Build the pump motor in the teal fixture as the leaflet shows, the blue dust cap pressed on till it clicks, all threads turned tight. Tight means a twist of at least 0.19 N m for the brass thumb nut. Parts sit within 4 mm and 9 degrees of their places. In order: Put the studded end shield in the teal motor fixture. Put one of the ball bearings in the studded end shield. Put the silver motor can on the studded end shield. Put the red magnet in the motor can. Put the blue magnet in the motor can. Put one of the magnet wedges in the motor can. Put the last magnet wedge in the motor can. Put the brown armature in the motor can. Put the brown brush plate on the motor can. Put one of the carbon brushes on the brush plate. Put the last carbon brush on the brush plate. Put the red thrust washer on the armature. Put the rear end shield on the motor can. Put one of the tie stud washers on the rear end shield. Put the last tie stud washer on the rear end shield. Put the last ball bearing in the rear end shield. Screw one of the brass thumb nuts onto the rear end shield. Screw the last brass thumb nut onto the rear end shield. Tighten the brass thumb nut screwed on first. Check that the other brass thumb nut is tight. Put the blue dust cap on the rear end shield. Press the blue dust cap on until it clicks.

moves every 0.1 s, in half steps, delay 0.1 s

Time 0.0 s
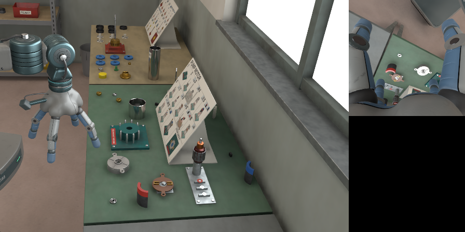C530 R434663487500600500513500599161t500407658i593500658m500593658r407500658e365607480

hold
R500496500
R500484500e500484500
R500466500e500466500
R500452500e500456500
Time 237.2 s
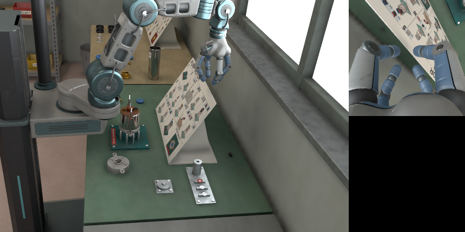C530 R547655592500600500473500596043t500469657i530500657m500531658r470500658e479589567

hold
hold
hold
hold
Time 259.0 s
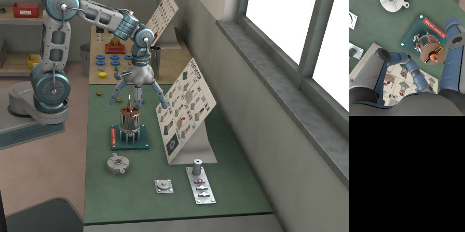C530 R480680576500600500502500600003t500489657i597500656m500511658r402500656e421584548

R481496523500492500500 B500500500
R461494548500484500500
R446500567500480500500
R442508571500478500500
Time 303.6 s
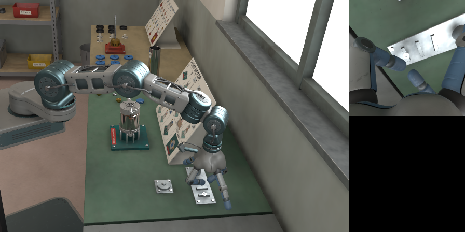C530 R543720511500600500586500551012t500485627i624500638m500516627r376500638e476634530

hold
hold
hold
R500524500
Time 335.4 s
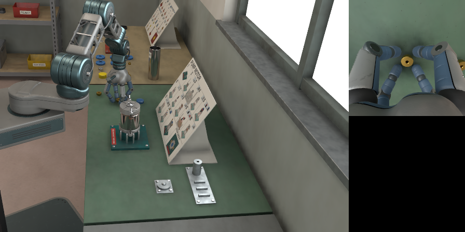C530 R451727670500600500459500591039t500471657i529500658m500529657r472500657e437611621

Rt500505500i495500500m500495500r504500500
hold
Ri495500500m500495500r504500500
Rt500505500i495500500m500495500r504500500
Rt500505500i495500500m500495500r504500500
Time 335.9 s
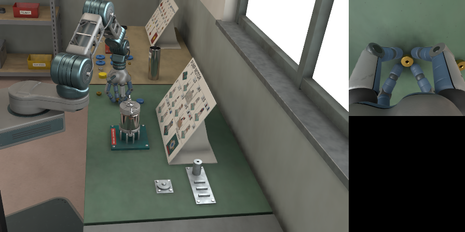C530 R451727670500600500459500591030t500476657i524500658m500524657r475500657e437611621

Rt500505500i495500500m500495500r504500500
Rt500505500i495500500m500495500r504500500
Rt500499500i494500500m500499500r504500500
Rt500501499i498500499m500498499r501500500
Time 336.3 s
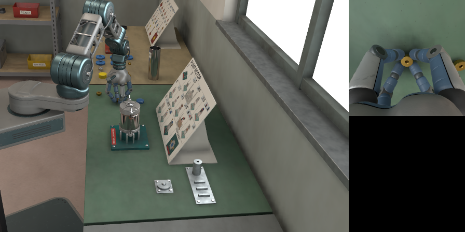C530 R451727670500600500459500591021t500480658i520500658m500521658r479500657e437611621

Rt500508496i488500494m500487494r511500495
Rt500516492i478500487m500477487r522500488
Rt500520489i471500481m500470481r529500482
hold
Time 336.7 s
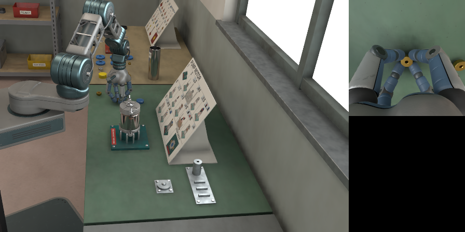C530 R451727670500600500459500591018t500482657i518500657m500519657r481500657e437611621

Rm500471482
Ri472500483
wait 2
R500486500
R500468497500498500500
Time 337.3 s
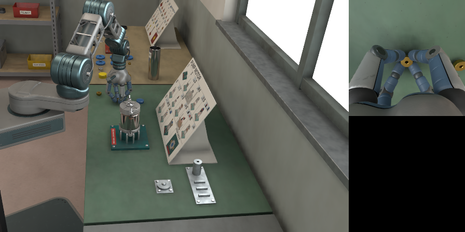C530 R451727670500600500459500591017t500483656i517500657m500518657r481500657e437611621

R503442487500494500500
R508424471500490500500
R515424447500482500500
R521432427500474500500
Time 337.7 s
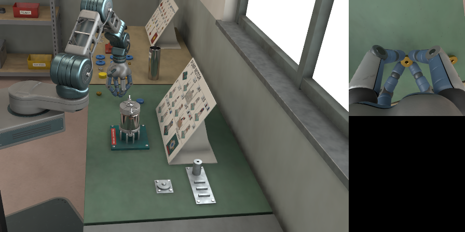C530 R452716667500600500455500589017t500483656i517500657m500518657r481500657e436604614

R525440415500470500500
R525444412499470502500
R524446411497470500500
R525446412497468500500
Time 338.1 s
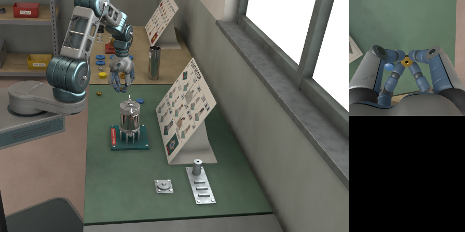C530 R457703650500600501438499578017t500483656i517500657m500518657r481500657e435594596

R525444412499468502500
R525444412500470500500
R525446409498470499500e474484415
R522448410497470500500
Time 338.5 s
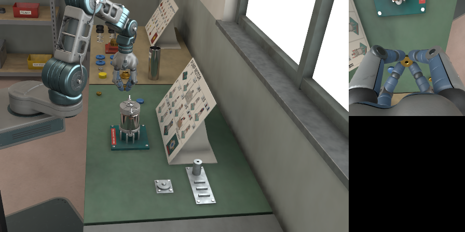C530 R462691631500600501421500562017t500483656i517500657m500518657r481500657e431588577

R522450410499470502500
R522452410499470502500
R522454407500470500500
R520456406500470500500
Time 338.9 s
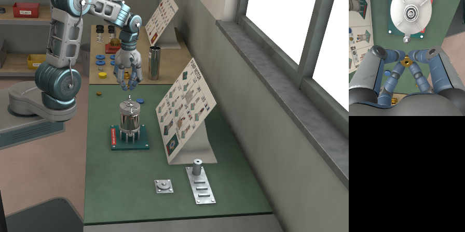C530 R467680612500600501410500543017t500483656i517500657m500518657r481500657e425585561

R521460404497472500500
R520466406497472500500
R517484416500474500500
R513506430500480500500
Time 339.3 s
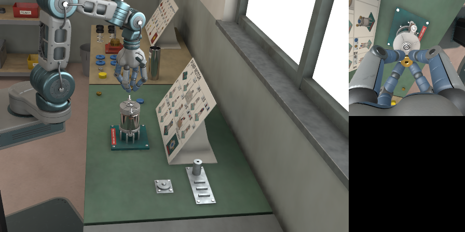C530 R471671591500600501403500523017t500483656i517500657m500518657r481500657e417583549

R507532457497488500500
R505546481498494499500
R501534496t500517491m499471482r528500482
hold
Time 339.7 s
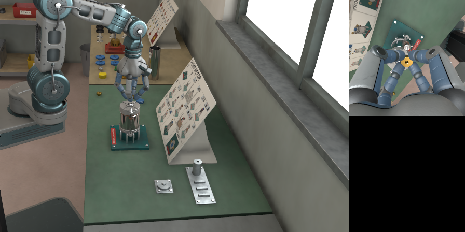C530 R473677581500600500401500512017t500483656i517500657m500518657r481500657e416583546

hold
hold
hold
hold
R501512498
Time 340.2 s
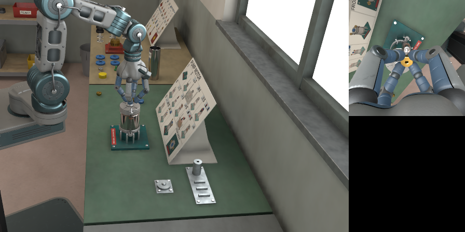C530 R473678581500600500401500512017t500482656i517500657m500518657r482500657e416583546

R501526498
R501526498
R500518500
R500514500
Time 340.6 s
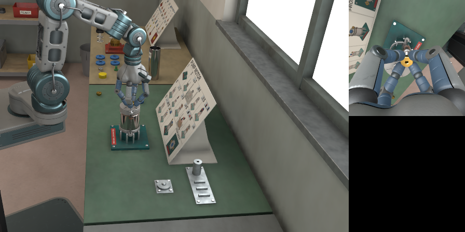C530 R473682581500600500401500512017t500482656i517500657m500518657r482500657e418584547

R500512500
R500508500
hold
hold
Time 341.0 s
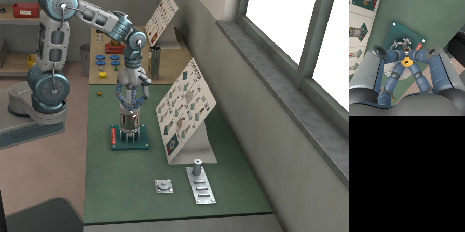C530 R473685581500600500401500512017t500482656i517500657m500518657r482500657e419584548

hold
R500510500
R500518500
R500514500
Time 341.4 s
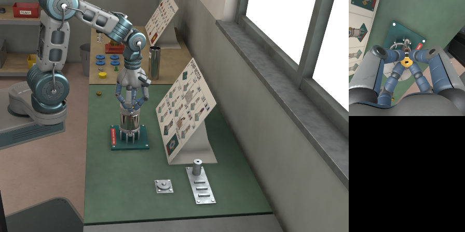C530 R473686581500600500401500512017t500482656i517500657m500518657r482500657e419584548

hold
R500502500
hold
R500502500499508502500
R500502500499542502500
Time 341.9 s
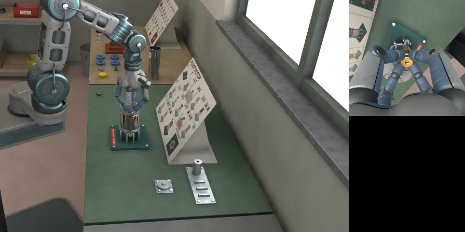C530 R473687581500600500401500512017t500482656i517500657m500518657r482500657e420584549

R500502500500582500500
R500502500500602500500
R502502501500606500500
R502502501500606500500
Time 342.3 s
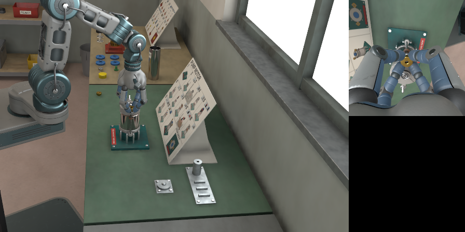C530 R473687581500600500418500558017t500482656i517500657m500518657r482500657e420584549

R502502501500606500500e500504497
R502502501500606500500
R502502501500606500500
R502502501500606500500
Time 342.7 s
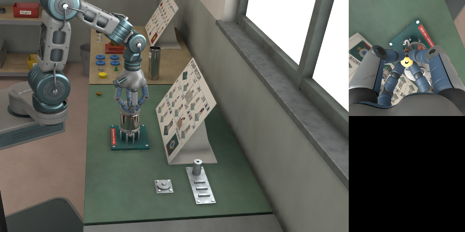C530 R473687581500600500481500598017t500482656i517500657m500518657r482500657e420584549

R502502501500606500500
R503502500500606500500
R503502500500606500500
R503502500500606500500
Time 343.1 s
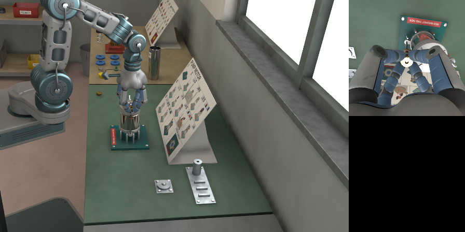C530 R473687581500600500555500583017t500482656i518500657m500518657r482500656e420584550

R503502500500606500500
R503502500500606500500
R501502498500606500500e504500498
R501502498500606500500
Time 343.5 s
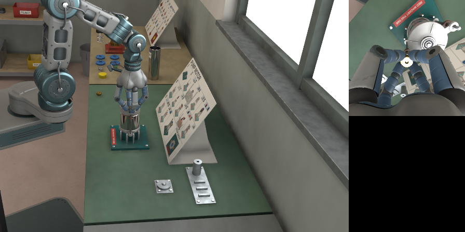C530 R473687581500600500598500521017t500482656i517500657m500518657r482500657e420584550

R501502498500606500500
R501502498500606500500
R501502498500606500500
R501502498500606500500
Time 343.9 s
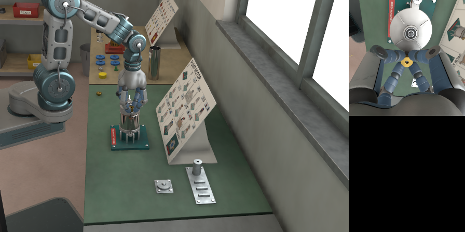C530 R473687581500600500585500447017t500482656i517500657m500518657r482500657e420583550

R501502498499606502500
R501502498500606500500
R501502498500606500500e500502500
R500502500500606500500
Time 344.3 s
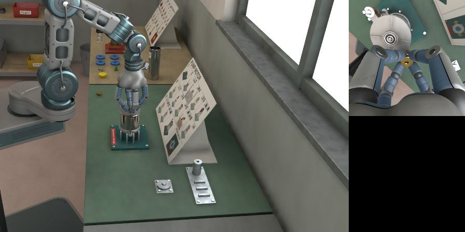C530 R473687581500600500523500403017t500482656i517500657m500518657r482500657e420583552

R500502500500606500500
R500502500500606500500
R500502500500598500500
R500502500500562500500
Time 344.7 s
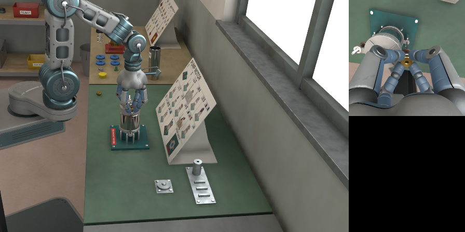C530 R473687581500600500448500414017t500482656i517500657m500518657r482500657e419583552

hold
R500502500500504500500
Rt500516492i472499482m499471482r528499482
Rt500512494i478499487m499478487r522499487
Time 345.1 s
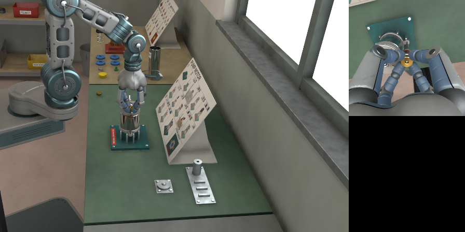C530 R473687581500600500427501432017t500482656i517500657m500518657r482500657e419583553

R500502500499498502500t500504498i492500496m500492496r508500496
R500502500499488502500t500499500i501500500m500501500r499500500
R500504500500450500500t500497500i503500500m500503500r497500500
R500502500500412500500t500495500i505500500m500505500r495500500
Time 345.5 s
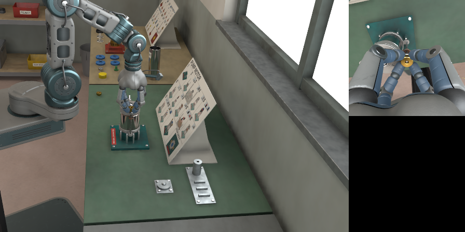C530 R473687581500600500432500427020t500481657i519500657m500520657r480500657e419583553

R500502500500392500500t500494500i507500500m500506500r494500500
R500500500500388500500t500495500r495500500
R500498500502388501500t500497501r498500501
R500498500502388501500i501500500m500501500e504502488
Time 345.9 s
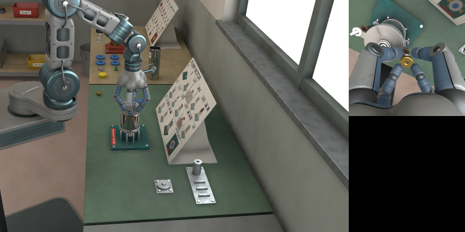C530 R473688581500600500493500400031t500475657i525500657m500525657r475500657e420583552

R500500500500388500500
R498500499500388500500
R500500500500388500500
R500500500500388500500
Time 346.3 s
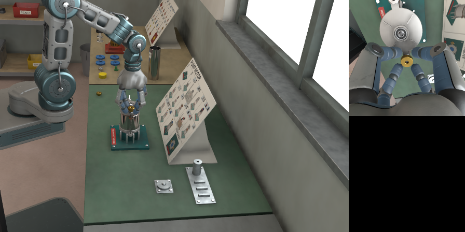C530 R473687581500600500576500435033t500474658i526500658m500526657r474500658e420584551

R500500500500388500500
R500500500500388500500
R500500500500388500500
R500500500500388500500
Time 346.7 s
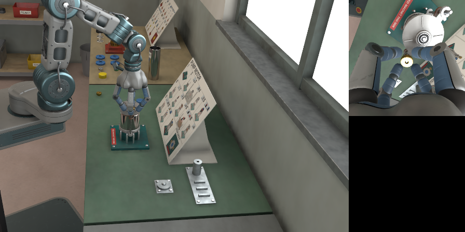C530 R473687581500600500599500512033t500474658i526500658m500526657r474500658e420584550

R500500500500388500500
R502500501500388500500
R500500500500388500500
R500500500499388502500
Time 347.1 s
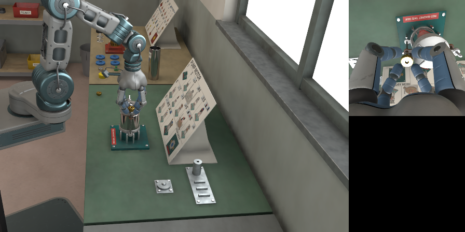C530 R473687581500600500558499581033t500474658i526500658m500526657r474500658e420584550

R500500500500388500500
R500500500500388500500
R500498500500390500500
R500498500500390500500
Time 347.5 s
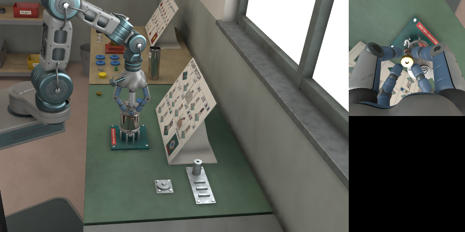C530 R473687581500600500480500598033t500474658i526500658m500526657r474500658e421584550

R500500500500388500500
R500500500500388500500
R500500500500388500500
R500500500500388500500
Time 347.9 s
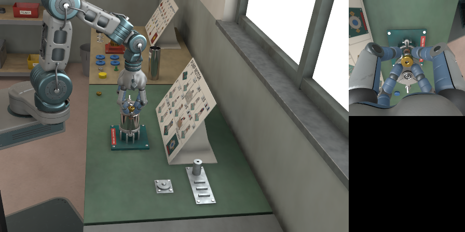C530 R473687581500600500414500552033t500474658i526500658m500526657r474500658e421584550

R500500500501388498500
R500500500501396498500
R500500500500434500500
hold
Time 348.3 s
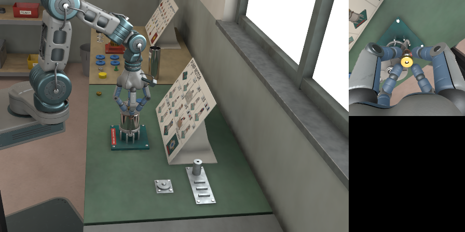C530 R473687581500600500402500478033t500474658i526500658m500526657r474500658e420584549

R500500500500496500500
hold
hold
R500500500500502500500t500506500i495500500m500495500r506500500e499506494
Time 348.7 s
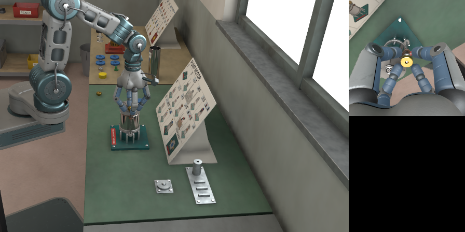C530 R473687581500600500404500473033t500474658i526500658m500526657r474500658e421584549

hold
R498500499500504500500t500506500i495500500m500495500r506500500
R500500503500512500500t500506500i495500500m500495500r506500500
R500500500500548500500t500506500i495500500m500495500r501500499
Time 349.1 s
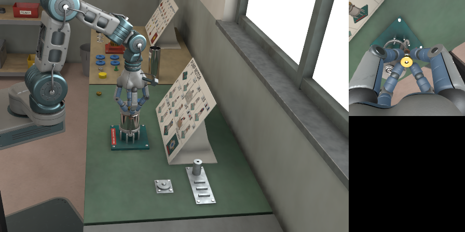C530 R473687581500600500403500476023t500480658i521500658m500521658r479500658e420585549

R498500499500588500500t500501500i497500500m500499500
R500500500500608500500t500508495i489500494m500489494r513500493
R500500500500612500500t500515491i479500488m500478488r525500487
R500500500500612500500t500520487i472500481m500470481r531500481
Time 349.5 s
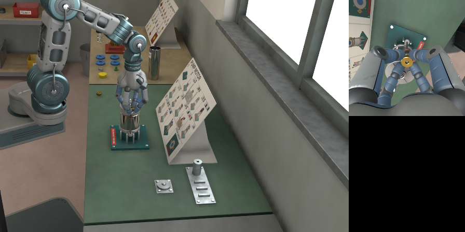C530 R473687581500600500407500538019t500482658i519500657m500520657r481500657e420585549

R500498500500612500500t500519489i473500483m500471482r530500482
R500498500500612500500i473500483
R499498502500612500500
R499498502500612500500
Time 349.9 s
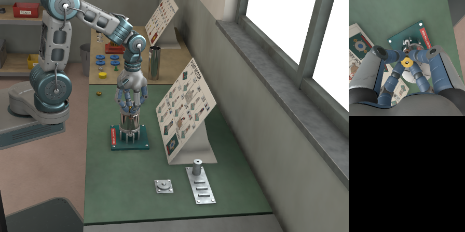C530 R473688581500600500465500594017t500483657i518500657m500519657r482500657e420584549

R502498501499612502500
R502498501499612502500e504502498
R502498501500612500500
R500498500501612498500
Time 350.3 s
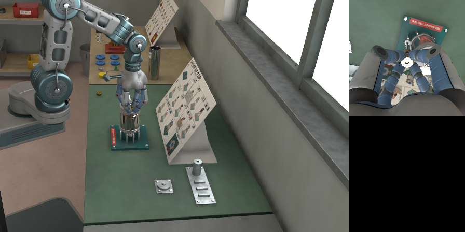C530 R473688581500600500545500589017t500483657i518500657m500519657r482500657e421584550

R502498501500612500500
R502498501500612500500
R502498501500612500500
R503498500500612500500
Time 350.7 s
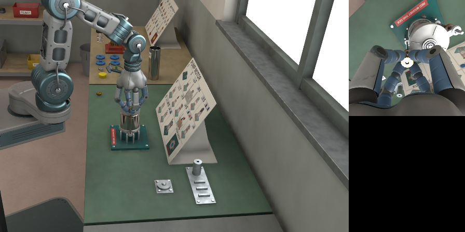C530 R473688581500600500596500527017t500483657i518500657m500519657r482500657e421584550

R503498500500612500500
R503498500500612500500
R503498500500614500500
R503498500500614500500e500502497
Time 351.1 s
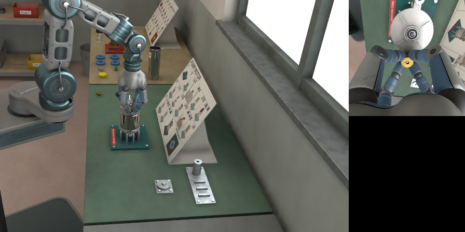C530 R473688581500600500585500448017t500483657i518500657m500519657r482500657e421583551

R501498498500612500500
R501498498501612498500
R501498498498612499500
R501498498500612500500t500518490m499472482r528500483
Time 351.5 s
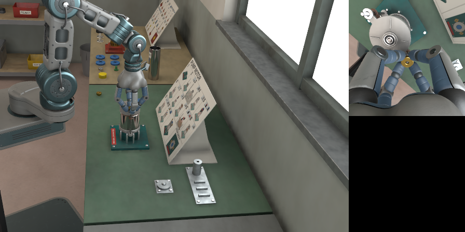C530 R473688581500600500519500402017t500483657i518500657m500519657r482500657e420584551

R501498498500612500500
R501498498500612500500
R501500498500606500500
R501498498498566499500e500500497
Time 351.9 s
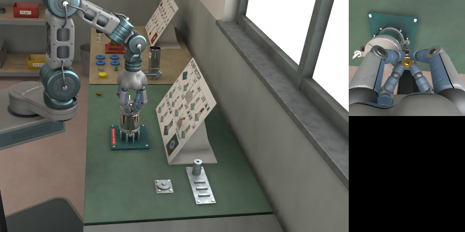C530 R473688581500600500441500419017t500483657i518500657m500519657r482500657e420583552

R498498499498524499500
R498498499500504500500
hold
hold
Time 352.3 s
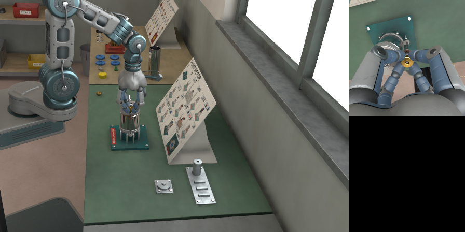C530 R473688581500600500426500433017t500483657i518500657m500519657r482500657e420583552

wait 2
R500498500500498500500t500509495i485500492m499485492r515500492
R500498500500490500500t500500501i499500500m500501500r499500500
R500498500500454500500t500498500i502500500m500502500r498500500
R498500499500416500500t500496500i504500500m500504500r496500500
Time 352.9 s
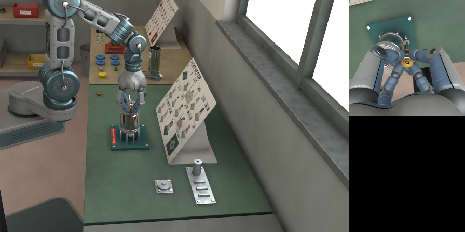C530 R473688581500600500428500430019t500482657i519500657m500520657r481500657e420583552

R498500499500398500500t500494499i506500499m500505499r494500499
R500500500500396500500t500493500i507500500m500506500r494500500
R500500500500396500500i504500500m500503500
R500500500500394500500t500498501r498500501
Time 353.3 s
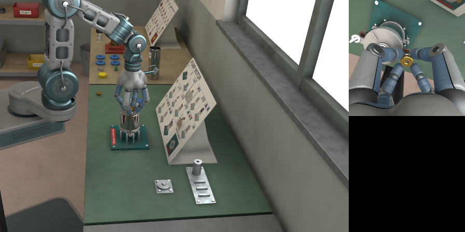C530 R473688581500600500488500401030t500476657i524500657m500525657r476500657e420583552

R500500500500394500500
R500500500500396500500
R502500501502396501500
R500498500502396501500
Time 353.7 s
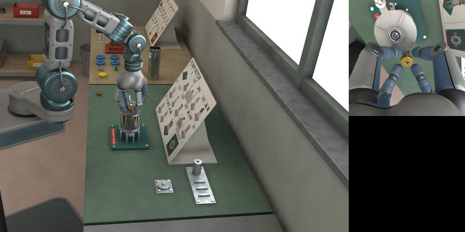C530 R473688581500600500561500421033t500474658i526500657m500526657r473500658e420584551

R500500500500394500500
R500500500500394500500
R500500500500396500500
R500500500500396500500
